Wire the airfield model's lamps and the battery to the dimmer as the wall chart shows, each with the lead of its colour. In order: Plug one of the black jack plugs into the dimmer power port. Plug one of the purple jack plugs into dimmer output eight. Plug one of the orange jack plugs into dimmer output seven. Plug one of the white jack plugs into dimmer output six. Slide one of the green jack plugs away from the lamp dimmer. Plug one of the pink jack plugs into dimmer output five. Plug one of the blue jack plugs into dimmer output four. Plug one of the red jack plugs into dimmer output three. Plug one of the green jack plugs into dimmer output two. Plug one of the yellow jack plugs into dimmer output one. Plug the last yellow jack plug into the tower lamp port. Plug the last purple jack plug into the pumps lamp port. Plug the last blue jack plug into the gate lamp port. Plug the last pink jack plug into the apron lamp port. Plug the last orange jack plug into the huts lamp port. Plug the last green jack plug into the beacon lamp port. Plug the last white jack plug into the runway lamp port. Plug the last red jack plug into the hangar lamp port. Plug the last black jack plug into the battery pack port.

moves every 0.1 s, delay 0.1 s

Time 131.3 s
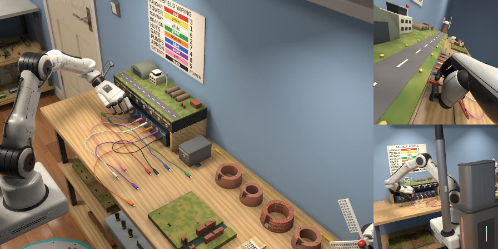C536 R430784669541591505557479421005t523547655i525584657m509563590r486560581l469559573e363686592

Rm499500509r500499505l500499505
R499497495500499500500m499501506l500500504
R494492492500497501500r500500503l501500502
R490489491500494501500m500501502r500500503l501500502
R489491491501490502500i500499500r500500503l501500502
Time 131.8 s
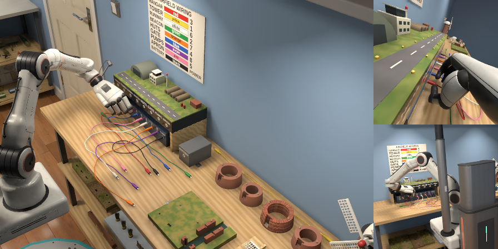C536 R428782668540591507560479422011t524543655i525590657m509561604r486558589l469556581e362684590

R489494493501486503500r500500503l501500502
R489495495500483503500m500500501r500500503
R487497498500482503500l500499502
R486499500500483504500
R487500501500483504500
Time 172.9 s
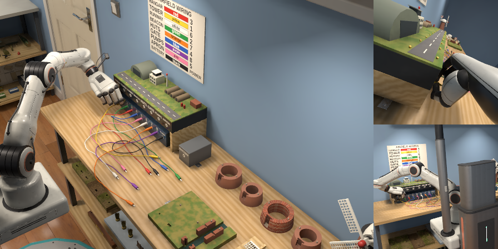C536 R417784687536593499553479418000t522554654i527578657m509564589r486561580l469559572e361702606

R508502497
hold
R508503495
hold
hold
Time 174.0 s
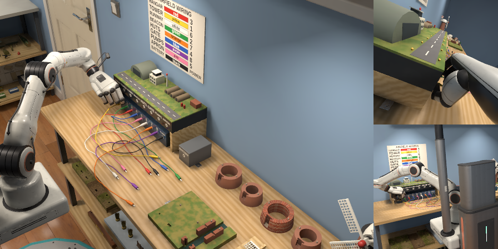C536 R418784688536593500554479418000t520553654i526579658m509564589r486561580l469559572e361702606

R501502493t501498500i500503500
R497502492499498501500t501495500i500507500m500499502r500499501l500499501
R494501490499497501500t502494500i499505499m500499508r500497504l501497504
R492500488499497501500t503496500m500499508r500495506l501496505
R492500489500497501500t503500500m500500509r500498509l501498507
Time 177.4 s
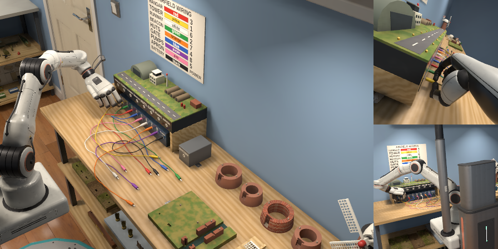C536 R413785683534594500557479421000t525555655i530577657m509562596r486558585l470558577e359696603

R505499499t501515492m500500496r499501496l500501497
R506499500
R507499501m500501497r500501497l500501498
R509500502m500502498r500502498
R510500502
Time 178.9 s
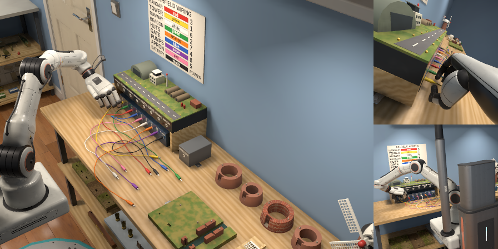C536 R413785683534594500557479421011t524544656i525590656m509563603r486557592l470556580e359696602

Rm500500502l500500503
R500499496
R495493492500501500500l501500502
R491486485500502500500l501500502
R495480475501506501500
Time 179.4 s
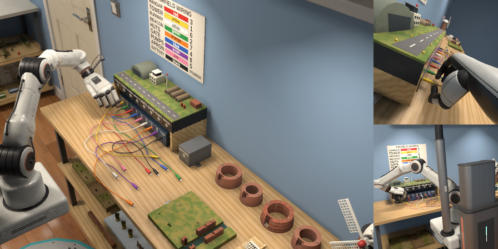C536 R411783682534594500557479420011t524543654i525590656m509562606r486557594l470556584e358695602

R504478467502510502500
R517481462502512502500
R526486459502513502500
R531491457502514503500
R532494456502514503500
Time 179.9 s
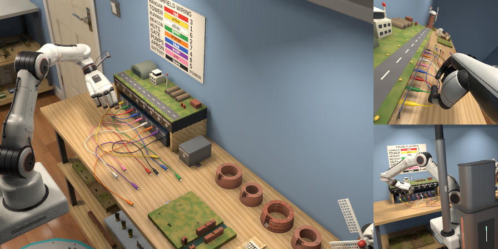C536 R417773664530595499541486410011t524543654i525590656m509562606r486557594l470556585e361684591

R532497456502514502500
R532499457502514501500
R532499456502514501500
R531500457502514502500
R531501457502514502500
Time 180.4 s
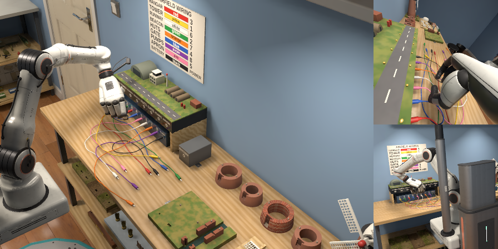C536 R432772642526596498516493402011t524543654i525590656m509562606r486557594l470556585e369678580

R531501456502514501500
R531502456503514500500
R531503457503514500500
R530506458503514501500
R529510458503513501500
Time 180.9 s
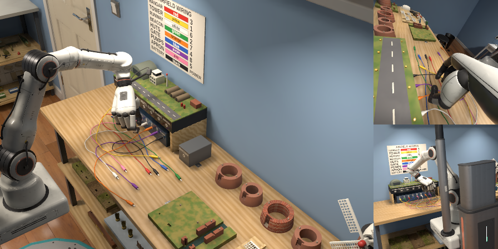C536 R447772621524597498492500400011t524543654i525590656m509562606r486557594l470556585e377675571

R528516459503513500500
R525521463503513499500
R521525470502512499500
R516525477502510500500
R509522487501506500500
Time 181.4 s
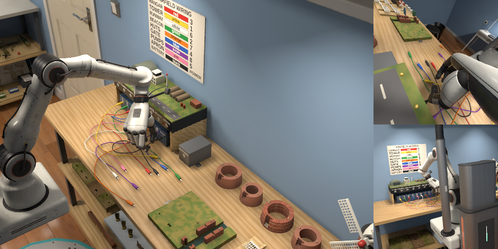C536 R461781601524597498468506405011t524543654i525590656m509562606r486557594l470556585e386677566

R503516495501503499500
R500509498
hold
R500501499
hold
hold
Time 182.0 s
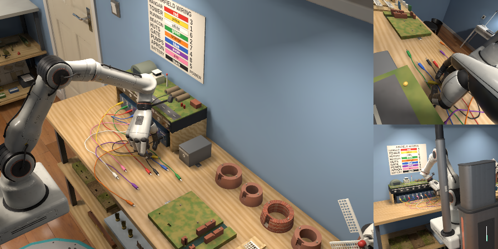C536 R463788598524597498462508408011t525543654i525590656m509562606r486557594l470556585e389679566

hold
R500502499
R501503499
Rt500501500
hold
R500501499
hold
R501501498500497501500
R503502496500490501500
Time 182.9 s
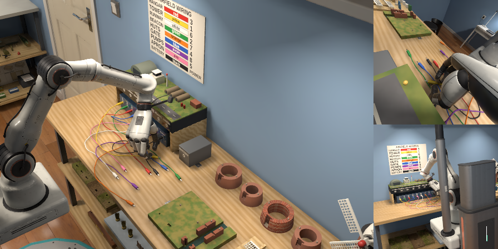C536 R463789598524597498462508408010t525544654i525590656m509562606r486557594l470556585e390679566

R504502494500485500500t500499500
R504502494500483500500
R503502495500487500500
R502501497
hold
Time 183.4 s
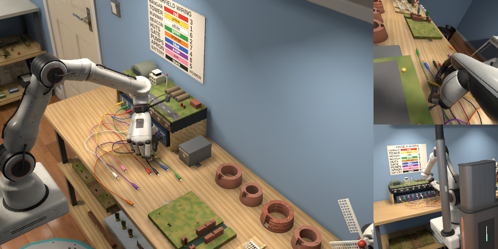C536 R464789596523597503485507401011t525543654i525590656m509562606r486557594l470556585e386676563

hold
hold
R501503499t500505500i501495500
R501505499
R500508498i500495500
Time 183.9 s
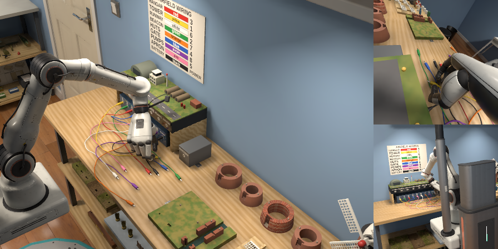C536 R465789596523597503486507401007t525546654i525587657m509562606r486557594l470556585e386676563

R500511498t500502500i500495500
R500510499t499502500i500495500
R501506499t500503500i501495500
Rt500503500i501495500
R500502499t500504500i500495500
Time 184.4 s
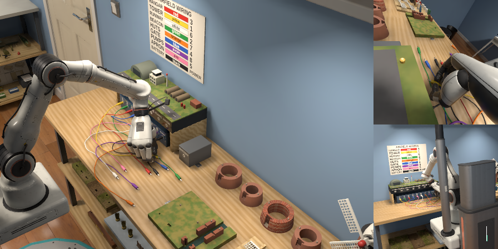C536 R465793596523597503485507401000t524550655i526580657m509562606r486557594l470556585e387677564

R500502499t500504500i500495500
Rt500502498i500497498m500500499l500500499
Rt501506497i501494496m500500497r500500497l500500497
Ri502493496m500499495r500500496l500500496
Rt501507497m500500495r500500496
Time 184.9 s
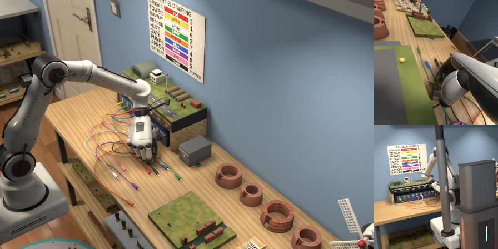C536 R465793596523597503486507401000t524551655i526577657m509562603r486557592l470556583e387677564

R501499499t501508497i501492497m500500495r500500496l501501497
R501496499i501492496m500500496r500500496l501501497
R500490498t501509496i501491495m500500496r499501496l501501497
R499485498t501510496m500500496r499501496l500501497
R497481497t501511495i502490494m500500496l500501497
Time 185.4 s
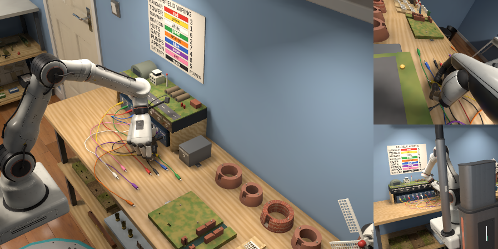C536 R464789595523597503486507401000t524551655i526577657m509562596r486558586l470557578e386676563

R495480495m500501496r500501497l500501497
R496485495m500501497r500501497l500501497
Rm500501497
R501501499r500502498l500501498
hold
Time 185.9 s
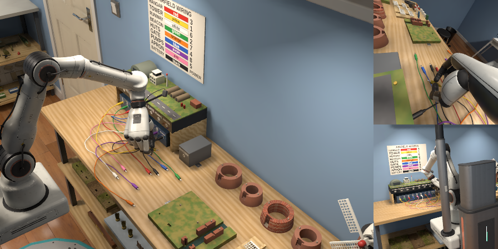C536 R463782594523597504486507401000t524551655i526577657m510563590r486559581l469559573e381672560

Rr499502498
R500498499
R500493499
R499487501500499500500
R497482504499497500500
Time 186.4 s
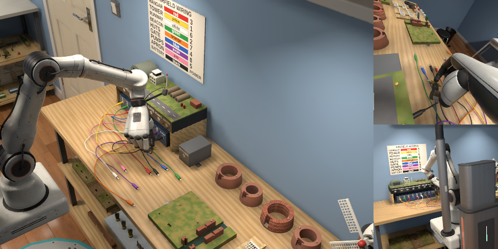C536 R462779594523597503486507401000t524551655i526577657m510563590r485561579l469559572e381672560

R491480512499494499500
R484482522499492499500
R478486529499491498500
R474491535499490498500
R471493537499489498500
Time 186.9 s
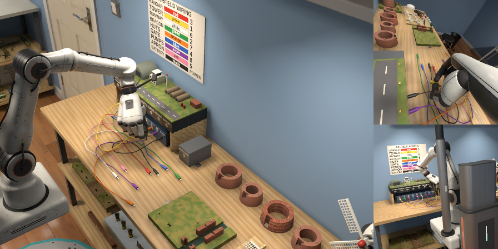C536 R454769606526597505499505400000t524552655i526577657m510563590r485561579l469559572e374669559

R471495538500489498500
R471496537500489499500
R471496538500489499500
R472496538500489498500
R472497538500489498500
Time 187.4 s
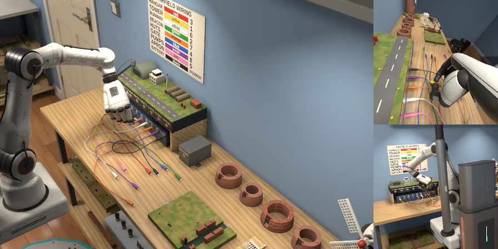C536 R438766628528596509520503402000t524552655i526577657m510563590r485561579l469559572e366668562

R472497537501488498500
R472496537501488499500
R472495537501489499500
R472496538501489498500
R473496537501489498500
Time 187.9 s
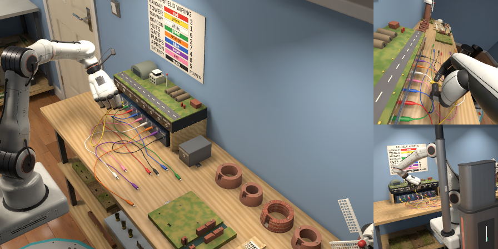C536 R422763651530594514540501408000t524552655i526577657m510563590r485561579l469559572e361670568

R473496537501488498500
R476497535501489498500
R481500532501491499500
R491504524501493499500
R501509514501495500500
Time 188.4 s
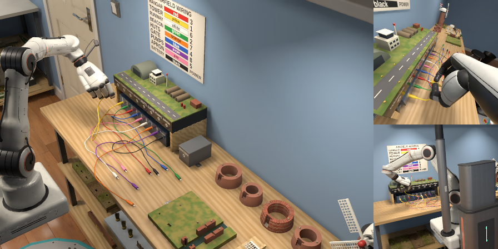C536 R410761670531593519555499417000t524552655i526577657m510563590r485561579l469559572e356673576

R506509506501497500500
hold
hold
hold
hold
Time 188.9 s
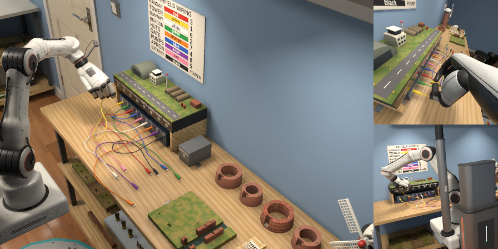C536 R410764675530593521559499419000t524552655i526577657m510563589r485561579l469559572e356675579

hold
R503499497
hold
hold
hold
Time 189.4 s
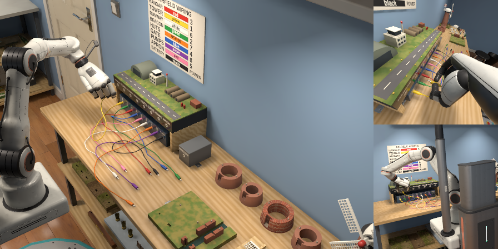C536 R410763674530593521559499419000t524552655i526577657m510563589r485561579l469559572e356675579

R505500500499500502500
R509500503498501504500
R513500505496501505500
R514500506495501506500
R514500505495501506500
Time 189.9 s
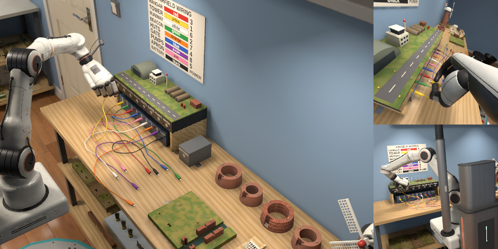C536 R413763676525595517558499418000t524552655i526577657m510563590r485561579l469559572e358677582

R512501505496500505500
R510501503498500503500
R508501502
R506501500
R505501499
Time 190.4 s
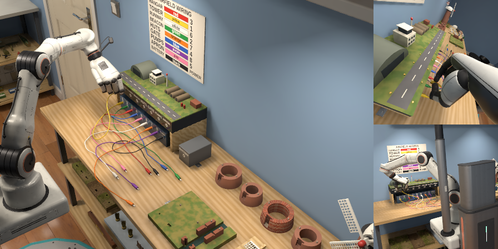C536 R418763680518598512557499418000t524552655i526577657m510563590r485561579l469559572e363683589

R504500498
R504500498
hold
R504501498
hold
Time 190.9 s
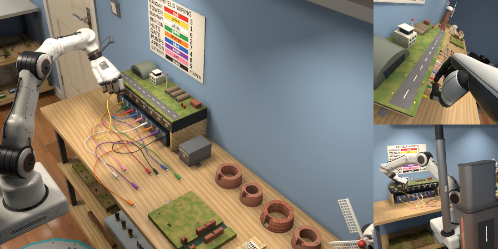C536 R419763680518598512557499418000t523552655i526577657m510563589r485561579l469559572e363684590

hold
R498500493
R492500489500499499500t503509496i502491495m500501499
R488501487503499496500
R487501487505499493500
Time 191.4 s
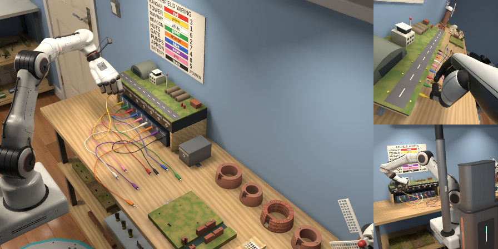C536 R416763678520597513557499418000t524552655i527577657m510564589r485561579l469559572e362682588

R487501488506498492500t502508496i501492495
R489501489506498493500
R494501492503499496500i501492496
R499500496
hold
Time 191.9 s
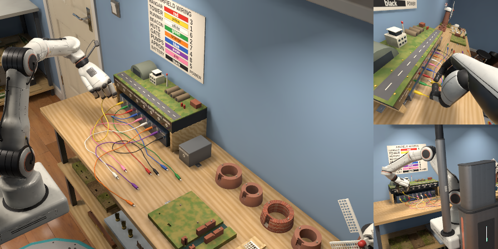C536 R411763675530593523559500420000t524552655i526577657m510564589r485561579l469559572e356674579

hold
R508500501498500502500
R513499505496500504500
R517499507495500507500
R517500507495501507500
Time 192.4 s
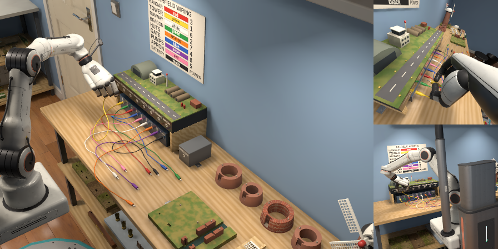C536 R414763677526595518559500419000t524552655i526577657m510564589r485561579l469559572e358677581

R514501505497500504500
R510501503
R506500501
R505500500
R504501499
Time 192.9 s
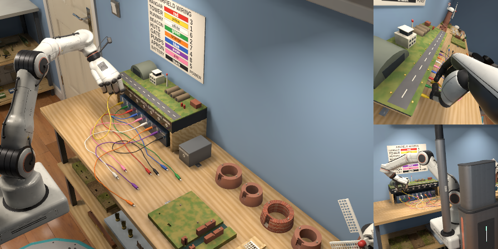C536 R419763680521597515559500419000t524552655i526577657m510564589r485561579l469559572e362682588

hold
R503501497
hold
hold
hold
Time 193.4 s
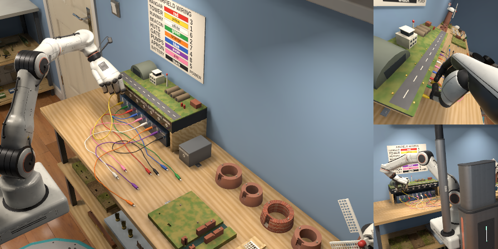C536 R419763680521597515559500419000t524552655i526577658m510564589r485561579l469559572e362682588

R503500498t503513494i502488493m500499502r500500501l501499501
R505500499t504519491i504482489
R505501499t504520490i504481488m500500501l501500501
R505501499t504521490r500501499
R504501499m500500499l500501499
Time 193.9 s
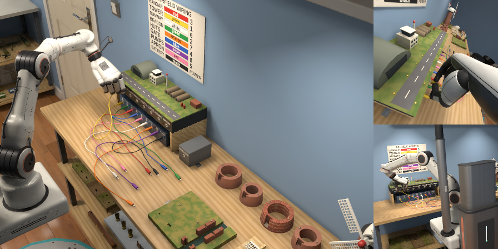C536 R420763681521597515559500419000t524552655i526577657m510564590r485561581l469559573e363683588

R504501499
R506501500
R507501500
R507501500
hold
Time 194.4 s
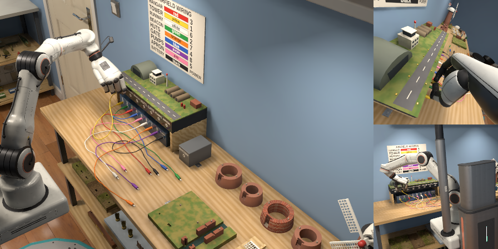C536 R421763682521597515559500419000t523553655i526577658m510563589r486561580l468560572e363684589

hold
R506501500
R507501501
R508501501
R507501500
hold
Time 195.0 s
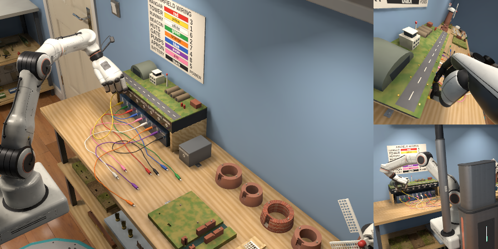C536 R422763682521597515559500419000t523553655i526577658m510563589r486561580l468560572e364684590

R507501500
hold
hold
R502501496t502510495i502489494
R498501493t501500500i500499500
Rt500499500i500501500
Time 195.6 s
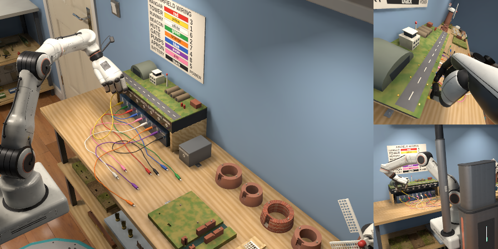C536 R422763682522596515559500419000t523552655i526577658m510563589r486561580l468560572e364684590

R499501495t499499500i500502500
Rt499498500i500503500
Rt499497500i499503500
R501501496t500492499i499510499m500499506r500497504l501498504
Rt501492499i499510499m500498510r500498504
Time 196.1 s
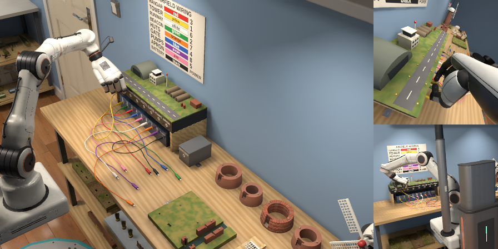C536 R421763682521597515559500419002t523549655i526581658m510563589r486561580l468560572e363683589

Rt501496499i499507499m499498510r500497509l501497508
Rm499500508r500499506l500499505
Rm499501506l500500504
R498496493500501500500m500500503r500500503l501500502
R491490487500502500500m500500502r500499504l501500502
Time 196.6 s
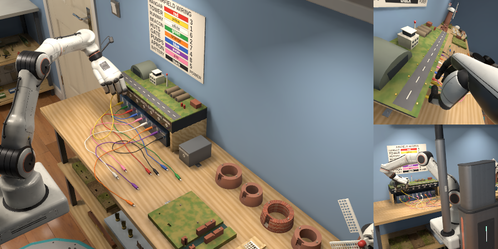C536 R421763681521597515559500419012t524543654i525590657m509562604r486558589l469557581e363683589

R490489476500505500500r500500503l501500502
R495492463500510500500m500501501r500500503l500500502
R503499455500514500500
R509505450499516499500l501499501
R514509448499516499500m500500501l501499501
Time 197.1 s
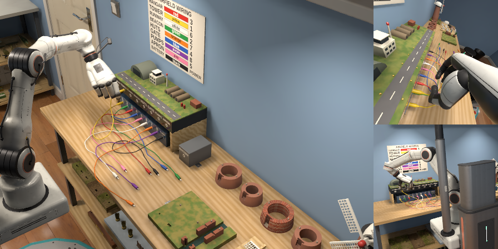C536 R417759668523596514547501412012t524543654i525590657m509562605r486557594l469556584e361676580

R515511449499516500500
R516511449498517500500
R516512449498517500500
R516512449498517500500
R516512449499517500500
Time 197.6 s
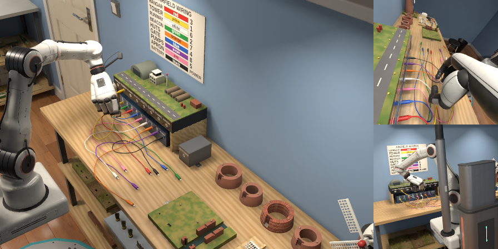C536 R424764641528596506518501402011t524543654i525590657m509562605r486557594l470555585e363671570

R516512449499517500500
R516512449498517500500
R516511450498517500500
R516512450498516500500
R517512450499516500500
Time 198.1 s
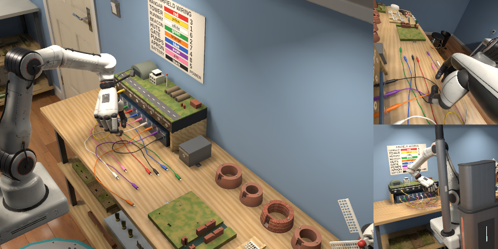C536 R432771611529596496483501401011t524543654i525590657m509562605r486557594l470555585e367668561

R517512450499517500500
R516512450499517500500
R516513450498516500500
R515512451498516500500
R515513451499517500500
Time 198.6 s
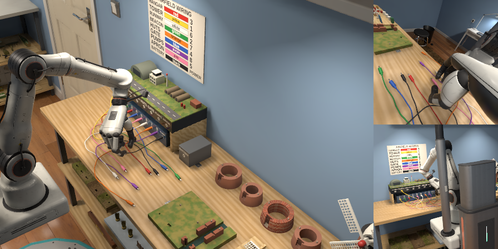C536 R439777583526596487454501411011t524543654i525590657m509562605r486557594l470555585e372668555

R516513451499516500500
R516513451499516500500
R515513456499515499500
R512515464498513500500
R509517475498510500500
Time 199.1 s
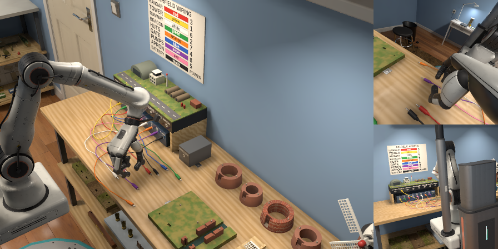C536 R447783557522595480430501429011t524543654i525590657m509562605r486557594l470555585e380669550

R505518489499505500500
R502513497500502499500
hold
hold
R501501500500500500500
